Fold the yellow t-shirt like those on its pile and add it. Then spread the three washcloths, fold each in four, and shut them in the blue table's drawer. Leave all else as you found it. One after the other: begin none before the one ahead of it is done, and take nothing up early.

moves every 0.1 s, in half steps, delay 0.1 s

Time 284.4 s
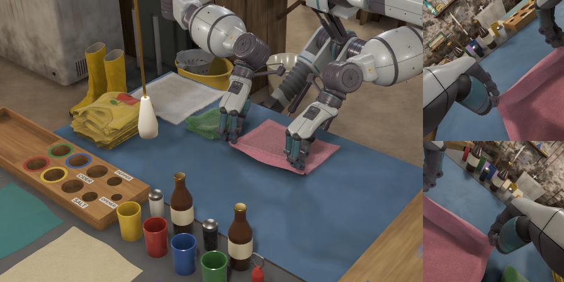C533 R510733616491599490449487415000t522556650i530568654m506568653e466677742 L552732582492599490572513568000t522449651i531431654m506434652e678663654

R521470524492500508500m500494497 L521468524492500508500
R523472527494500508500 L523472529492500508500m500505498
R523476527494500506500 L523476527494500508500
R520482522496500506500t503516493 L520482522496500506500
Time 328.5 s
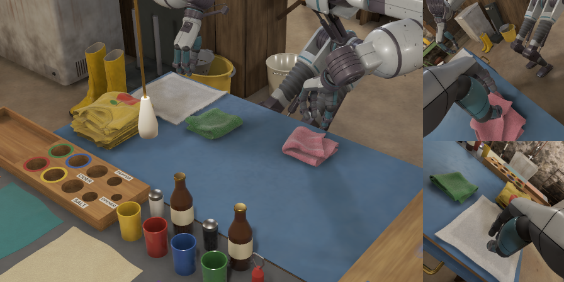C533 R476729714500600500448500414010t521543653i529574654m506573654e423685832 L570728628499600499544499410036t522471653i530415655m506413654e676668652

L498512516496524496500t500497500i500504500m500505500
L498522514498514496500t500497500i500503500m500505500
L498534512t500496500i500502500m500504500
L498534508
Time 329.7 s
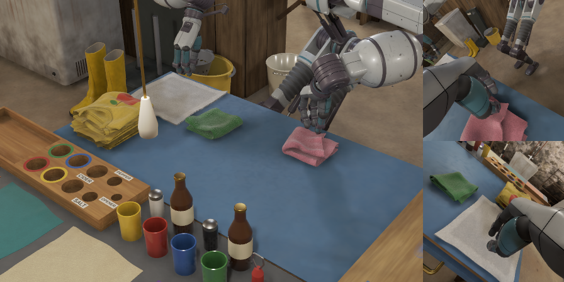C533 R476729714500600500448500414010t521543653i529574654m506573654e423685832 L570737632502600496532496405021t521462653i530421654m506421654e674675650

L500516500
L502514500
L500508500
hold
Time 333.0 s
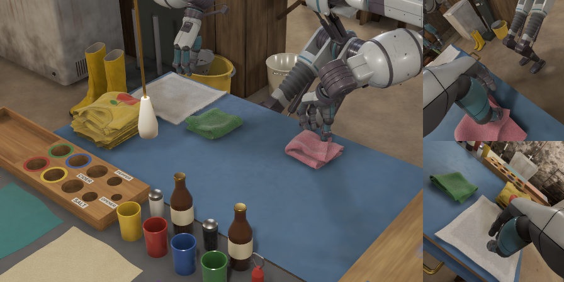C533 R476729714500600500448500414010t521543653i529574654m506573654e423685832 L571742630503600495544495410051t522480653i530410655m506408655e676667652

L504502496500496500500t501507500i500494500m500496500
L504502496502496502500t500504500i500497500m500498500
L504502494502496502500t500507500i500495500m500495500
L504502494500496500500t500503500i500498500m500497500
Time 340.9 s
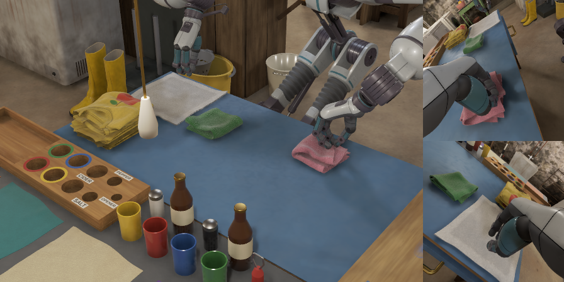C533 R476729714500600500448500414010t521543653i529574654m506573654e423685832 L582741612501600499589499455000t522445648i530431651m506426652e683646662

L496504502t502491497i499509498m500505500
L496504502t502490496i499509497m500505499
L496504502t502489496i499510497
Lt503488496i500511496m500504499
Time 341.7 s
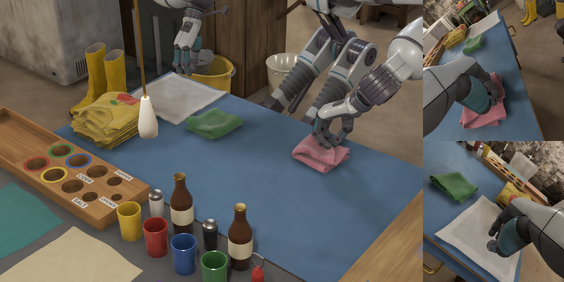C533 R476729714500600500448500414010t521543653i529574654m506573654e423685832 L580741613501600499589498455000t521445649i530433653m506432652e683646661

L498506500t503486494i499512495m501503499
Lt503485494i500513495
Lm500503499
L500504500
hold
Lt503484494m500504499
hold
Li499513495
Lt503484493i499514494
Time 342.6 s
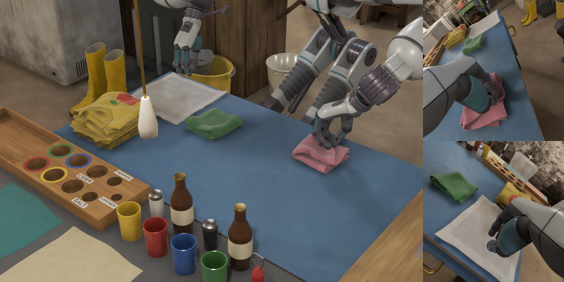C533 R476729714500600500448500414010t521543653i529574654m506573654e423685832 L580741613501600499589498455000t521444650i530433653m506433652e683646661

L500504500
L500498500m501504499
L500492498
L500488498
L500486498t503483493
L502486498
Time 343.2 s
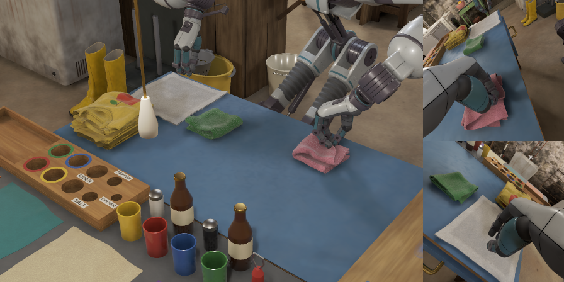C533 R476729714500600500448500414010t521543653i529574654m506573654e423685832 L580739613501600499589498455000t521444650i530433653m506435652e683646662

L504488496i500515494
L502492498m500503499
hold
hold
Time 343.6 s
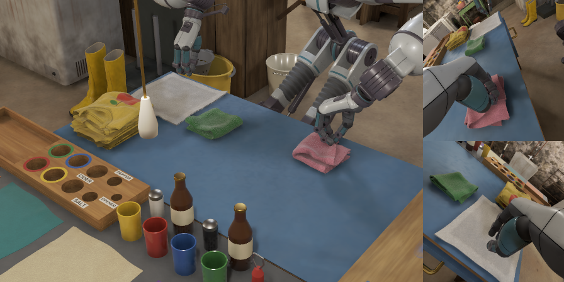C533 R476729714500600500448500414010t521543653i529574654m506573654e423685832 L580737612501600499589498455000t521443650i531433654m506436652e683645662

Lt503484493i498516494
hold
L500498502500504500500
L500494504500508500500i498516493m500502499
L498490504502512502500t502489496i498512495m500500499
L496488506502516502500t501500500i499504498m500496501
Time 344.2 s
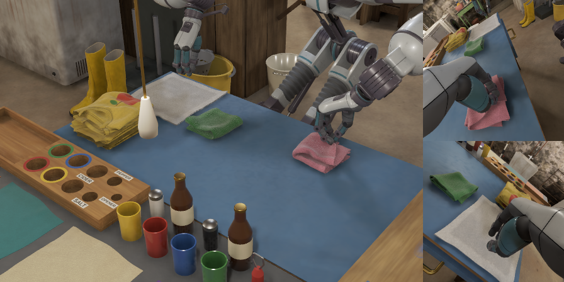C533 R476729714500600500448500414010t521543653i529574654m506573654e423685832 L580736613501600499587499452000t521444650i530433654m506437652e683646662

L496492508500518500500t501512503i500495500m499490503
L496496510500522500500t500510503i500497501m500494503
L496498512498524500500t500511502i500495501m500494502
L496498512498526498500t500504501i500498501m500498501
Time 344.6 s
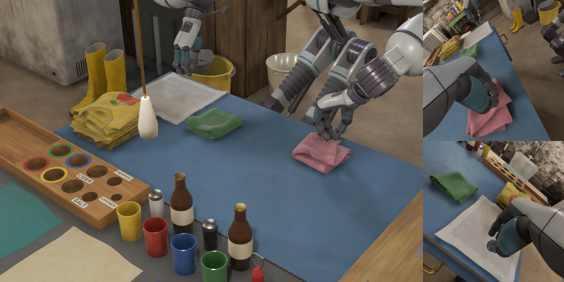C533 R476729714500600500448500414010t521543653i529574654m506573654e423685832 L579734615500600499579499439004t521453653i530429655m506429654e682650660

L498500514496526496500t500506500i500495500m500495500
L498502514496526496500t500501500i500499500m500499500
L498500514496526496500t500504500i500497500m500497500
L496500516498526496500t500501500i500499500m500499500
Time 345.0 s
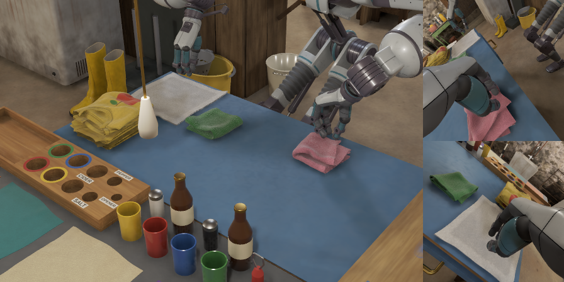C533 R476729714500600500448500414010t521543653i529574654m506573654e423685832 L579734618502600496566496425012t521458653i530426655m506425655e680654657

L496500516498526496500t500504500i500496500m500496500
L498500514496526498500t501500500i500499500m500499500
L498502512496526498500t500504500i500497500m500497500
L498500512496526496500t500501500i500499500m500499500
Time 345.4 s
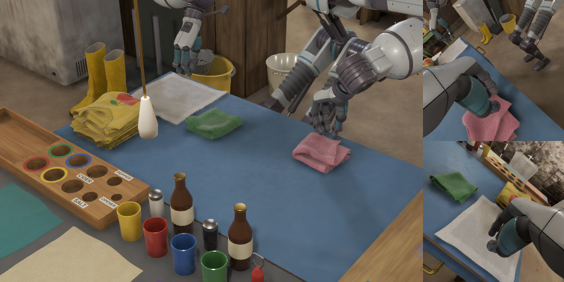C533 R476729713500600500448500414010t521543653i529574654m506573654e423685832 L578734620503600493552493415018t521461653i530423655m506423655e679658655

L498504512496522496500t500504500i500496500m500496500
L496506508498518498500t500506500i500493500m500494500
L498514508500510498500t500508500i500492500m500492500
L498520504
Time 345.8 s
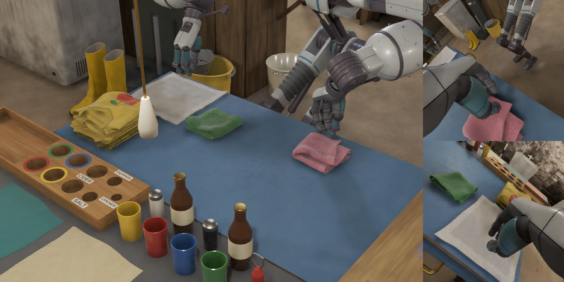C533 R476729714500600500448500414010t521543653i529574654m506573654e423685832 L578735623503599490536490407028t521466653i530418655m506418655e677665653

L500516502
hold
L500500500
hold
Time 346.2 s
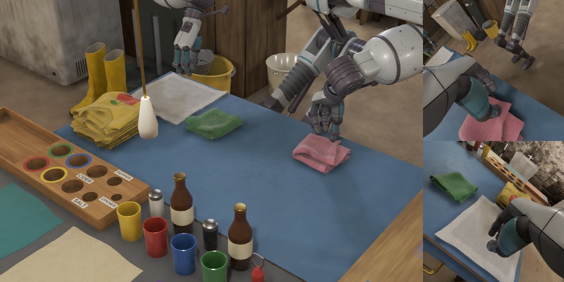C533 R476729714500600500448500414010t521543653i529574654m506573654e423685832 L578738623504599490535489407036t521470653i530414655m506413655e677665652

hold
L500496498500496500500
L502490494500490500500t500499500i500501500m500501500
L502486492500484500500
L504486490500480500500i500502500m500502500
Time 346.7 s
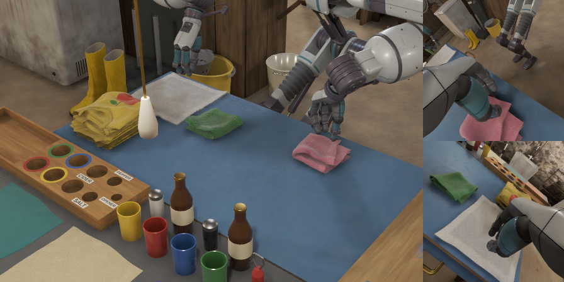C533 R476729713500600500448500414010t521543653i529574654m506573654e423685832 L578736622505599490542489410035t521470653i530414655m506414655e678663653

L506490486500476502500
L506496484502474504500i500502500
L506498482504474504500t500499500i500500499
L508500482504474504500i500500499m500501500
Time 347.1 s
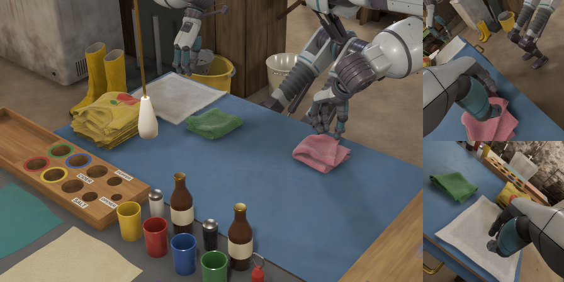C533 R476729714500600500448500414010t521543653i529574654m506573654e423685832 L579735619505600493558491419033t521469653i530416655m506415655e680656656

L508500482504474504500
L506500484504474504500t500499500i500501500
L506500484504474504500t501497499m500501499
L506500484504474504500t500499500i500499501m500501500
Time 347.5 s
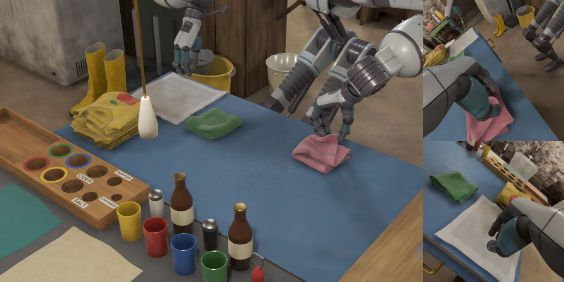C533 R476729714500600500448500414010t521543653i529574654m506573654e423685832 L581735616503600497573496432031t521468653i530416654m506416654e682651659

L508500484504474504500t500499500i500499500
L506500486502474504500t500495499i500503499m500502499
L504510488500480502500t501490498i500507498m500504499
L504518490500484502500t500501500i500500501m500499500
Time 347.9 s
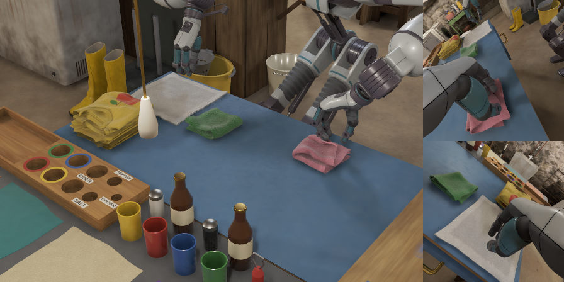C533 R476729714500600500448500414010t521543653i529574654m506573654e423685832 L582735613501600499584499446024t522463652i530419653m506418654e683647661

L502524492500488502500i500498501m500498501
L500520496500494500500
Lt500503501
L500502500
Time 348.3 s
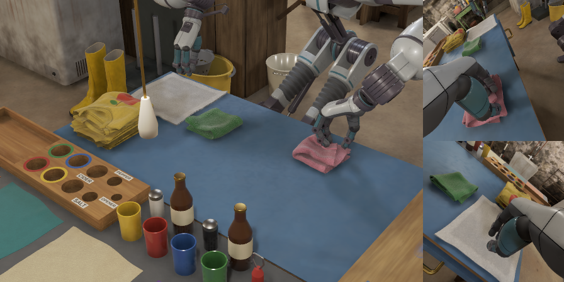C533 R476729714500600500448500414010t521543653i529574654m506573654e423685832 L582739612501600500587499450029t521467653i530417655m506417654e683647661

L500500500
L500502500
L500504500
Lm499498501
L500504500
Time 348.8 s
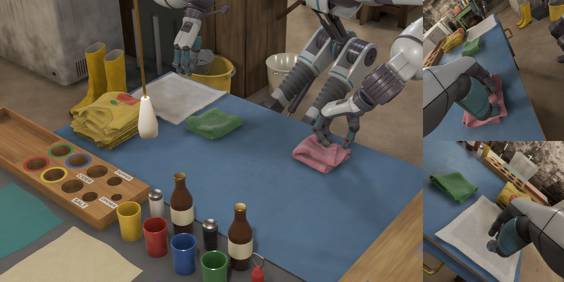C533 R476729714500600500448500414010t521543653i529574654m506573654e423685832 L582739612500600499587499450030t521468653i530417655m506417654e683647661

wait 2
L498504500m500498501
hold
L500504498
L500504498m500497501
hold
L500504500t500499500m500499501
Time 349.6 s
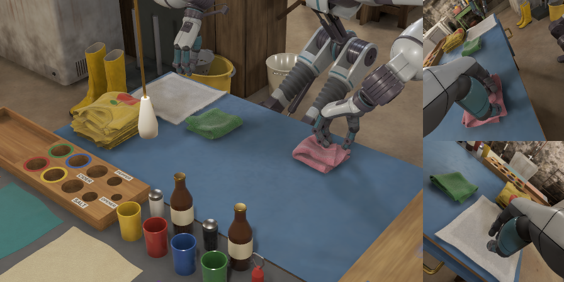C533 R476729714500600500448500414010t521543653i529574654m506573654e423685832 L582739612500600499587499450030t521468653i530417655m506417654e683648661

L498506500t500498500i500501500
L496504502t501491498i500505499m500502499
L496504502t501482495i500511497m500505498
L496504502t502475492i500516495m500507498
L496506502t502480493i500513496m500507498
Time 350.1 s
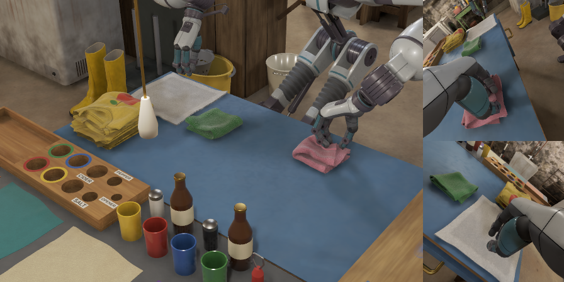C533 R476729714500600500448500414010t521543653i529574654m506573654e423685832 L581740612500600499587499450012t522455650i530425653m506421653e683648661

hold
L498504500t501489496i499509497m500505499
L498502500t501488496
L496504502i499510497m501505499
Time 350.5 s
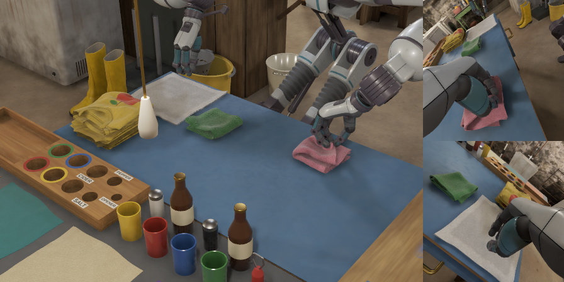C533 R476729714500600500448500414010t521543653i529574654m506573654e423685832 L581740613500600499587499450002t523449649i530427652m506426652e683648661

L496504502t501487496i500512497
L496504502m500504499
L496504502t502486495i500513496m500504500
L496504502t501485494i500514495m500504499
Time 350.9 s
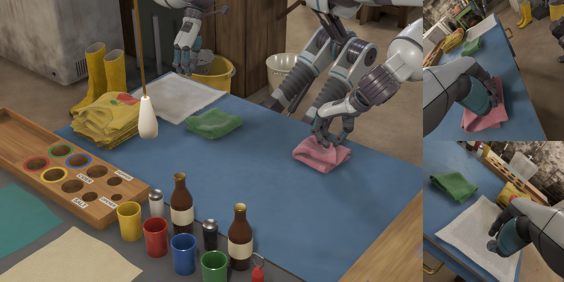C533 R476729714500600500448500414010t521543653i529574654m506573654e423685832 L580740613500600499587499450001t523449650i530428653m506428651e683649660

L496504502t501484494m500504499
Lm500504499
Li499514495
hold
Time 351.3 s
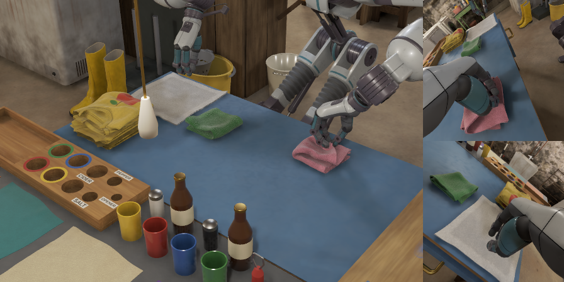C533 R476729714500600500448500414010t521543653i529574654m506573654e423685832 L579740613500600499587499450000t523449650i530428654m506431652e683649660

Lt501483494i499515495
Lm500504499
hold
Lt501482493i499516494m500505499
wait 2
L498500498t501481493i499517494
L500492498
L500488498t501481492m501505498
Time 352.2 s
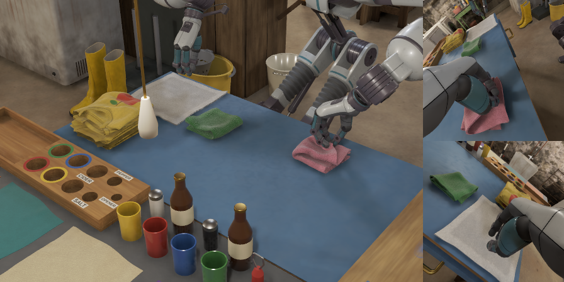C533 R476729714500600500448500414010t521543653i529574654m506573654e423685832 L579739613500600499587499450000t523449651i531428654m505431652e683649660

L500484498t501480492i499518493
L502484498m501506498
L504482496
L504486496
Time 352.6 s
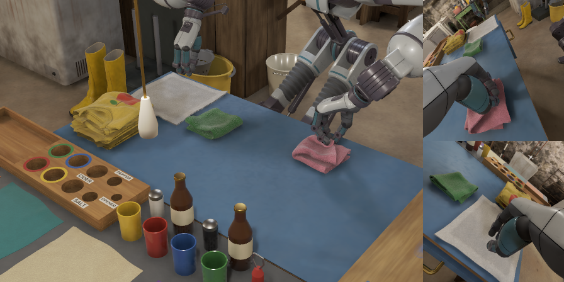C533 R476729714500600500448500414010t521543653i529574654m506573654e423685832 L580736613501600499587499450000t523449651i531429654m506432653e683647661

Lt501479491
hold
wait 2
L502500496
L506500494500502500500
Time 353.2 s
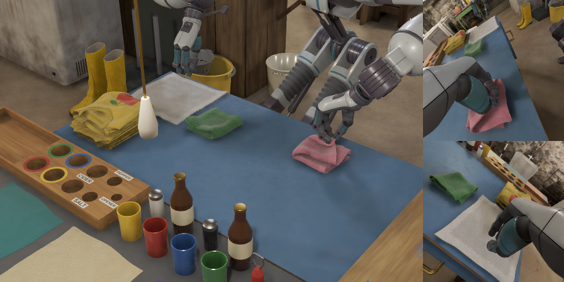C533 R476729714500600500448500414010t521543653i529574654m506573654e423685832 L580735613501600499587499450000t522449651i531429654m506432653e683647661

L508500490500504500500
L510500486500506500500
L512502484500506500500
L512502486500506500500
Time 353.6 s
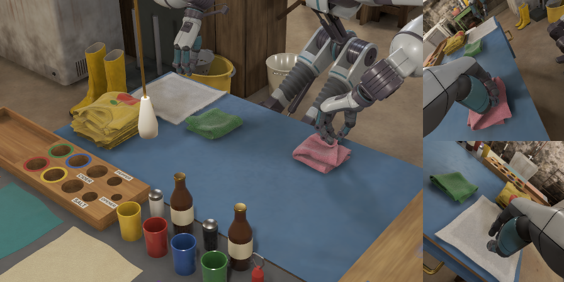C533 R476729714500600500448500414010t521543653i529574654m506573654e423685832 L582735610500600499585499447000t522449651i531429654m506432653e683649661

L512500486500506500500
L512502486500506498500
L512504486500506498500
L510506486500508500500
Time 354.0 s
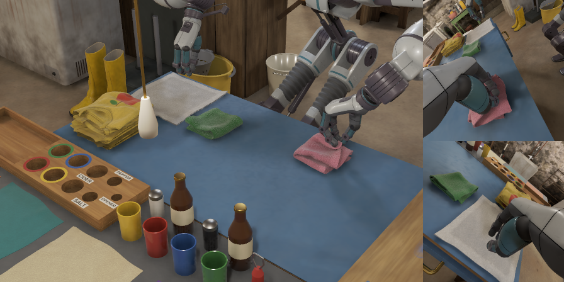C533 R476729714500600500448500414010t521543653i529574654m506573654e423685832 L585735607501600499583499444000t522449651i531429654m506432653e683651660

L508504488500506500500
L508504492500504500500
hold
hold
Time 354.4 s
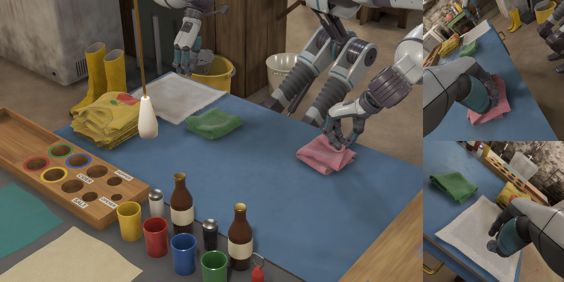C533 R476729713500600500448500414010t521543653i529574654m506573654e423685832 L586736605500600500580499441000t522449651i531429654m506432653e682652659

hold
L502502500
L502504502t502480492
L504504504t501486495i498512496m500503499
L504502504t500498499i498504498m500499500
